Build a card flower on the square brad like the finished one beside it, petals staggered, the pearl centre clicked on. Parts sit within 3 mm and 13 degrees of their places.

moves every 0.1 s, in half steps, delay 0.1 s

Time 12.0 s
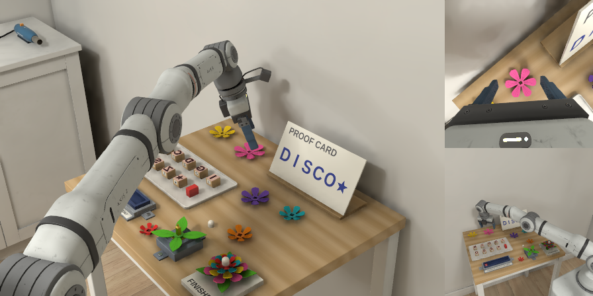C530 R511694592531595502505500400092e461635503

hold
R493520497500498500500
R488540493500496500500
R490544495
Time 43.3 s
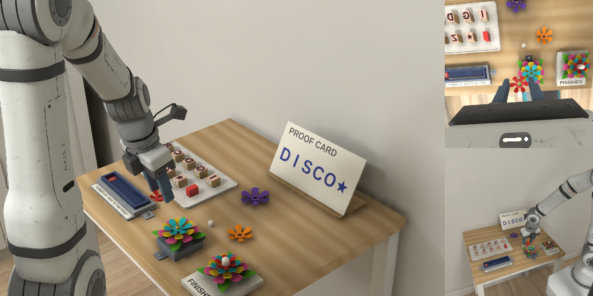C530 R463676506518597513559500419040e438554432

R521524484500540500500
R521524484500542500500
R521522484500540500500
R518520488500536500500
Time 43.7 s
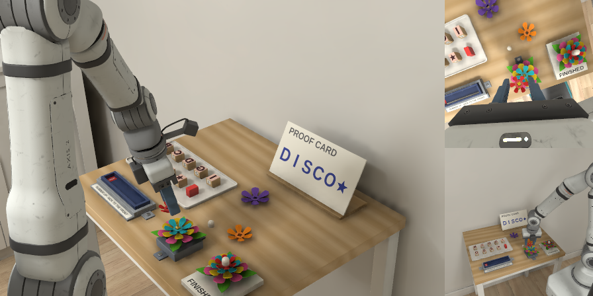C530 R468681503521598508532500405040e440555436

R517516489500530500500
R512510490500522500500
R507506493500514500500
hold
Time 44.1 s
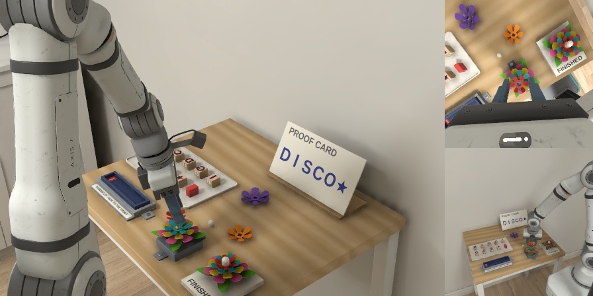C530 R471684501522598503513500401040e441555440

R502500499
hold
hold
hold
R500510500
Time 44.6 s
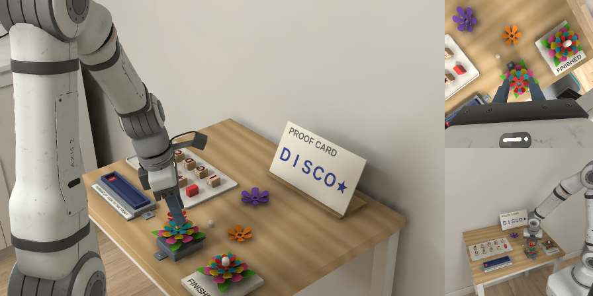C530 R471684500522598503512500401040e442556440

R499520498
R497524499497500499500
R498522501
R500516500500500500500
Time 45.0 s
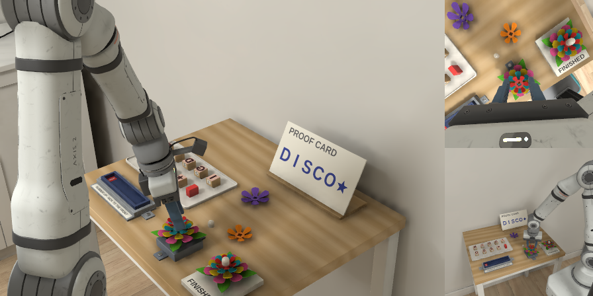C530 R471688500522597502512499401040e442556443

R502510499
hold
hold
hold
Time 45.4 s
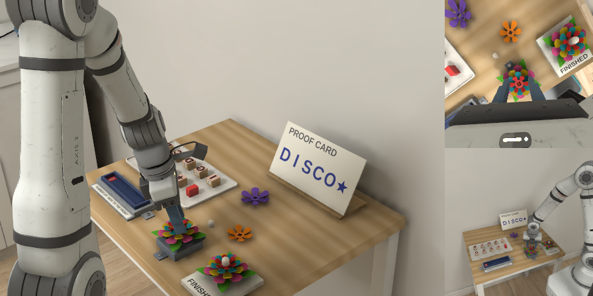C530 R471690500522598502512500401040e443557446

R500500500500500500510
hold
hold
hold
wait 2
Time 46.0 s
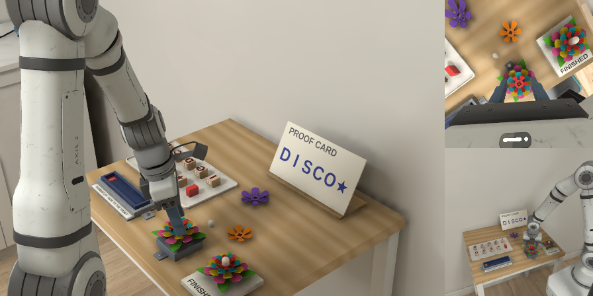C530 R471690500522598502512500401050e443557446

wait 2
R500488500
R503478505501500502478
R526476529499498510500
R550484556496496519500
R564508573496494524500
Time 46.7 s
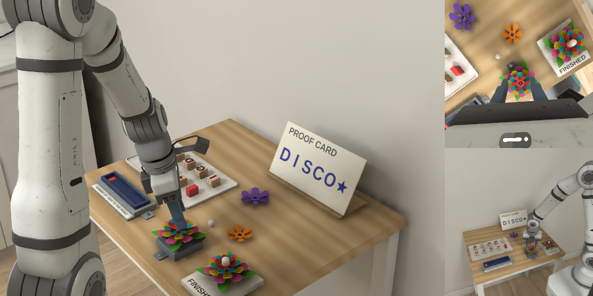C530 R473686502520598503512500401041e444557444

R560532571496494524500
R541542549498496518500
R524538530499498513500
R509520511500498507500
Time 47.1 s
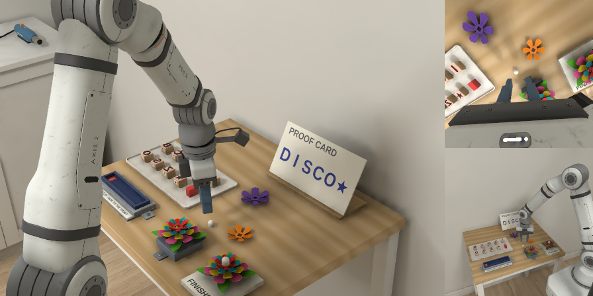C530 R485691516503600500516500401028e455564458

hold
hold
hold
hold
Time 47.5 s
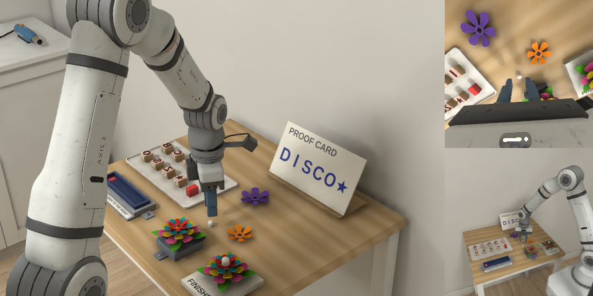C530 R486694517500600500517500401028e457566461

R499520498
R498540497
R496542498
R497530499500500500472
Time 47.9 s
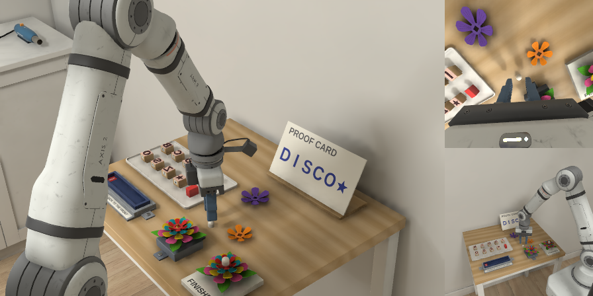C530 R486698517500600500517500401028e458567463

R500518500
R502512499
hold
R500500500
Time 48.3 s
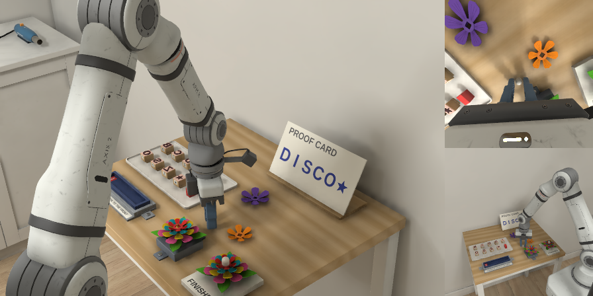C530 R486703517500600500517500401015e460569466

hold
hold
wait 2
R500494500
R499482498
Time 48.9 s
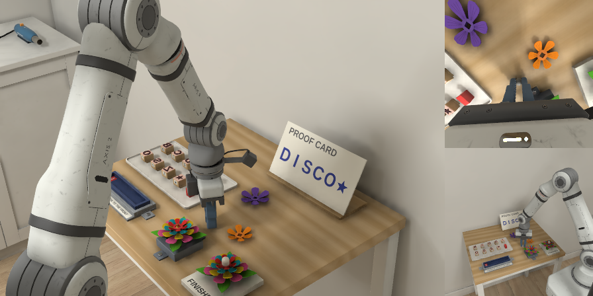C530 R486703517500600500517500401012e460570466

R494456494
R487436487499502498500
R468426466501504497500
R450434444500504500500
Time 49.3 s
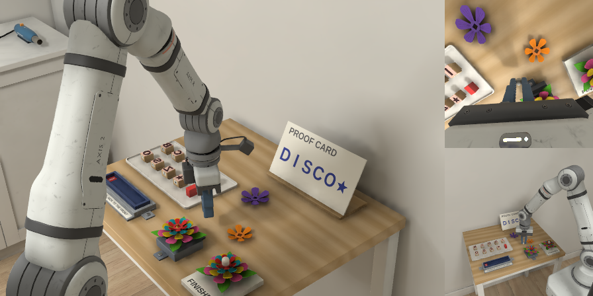C530 R484693515501600500516500401012e457565461

R440454434500504500500
R444480439500504500500
R457496456
R472500471498502501500
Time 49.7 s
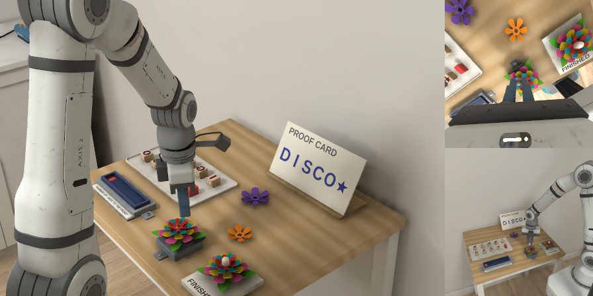C530 R472685503501600501513501401012e447557445

R489500486
R497500495
hold
hold
R500510500
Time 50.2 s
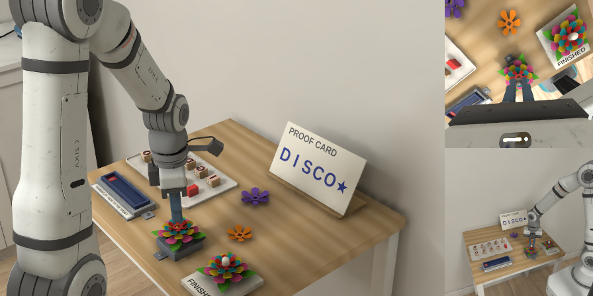C530 R470685500501600500512500401012e445556442

R500520500
R501520502
R500514500
R500508500
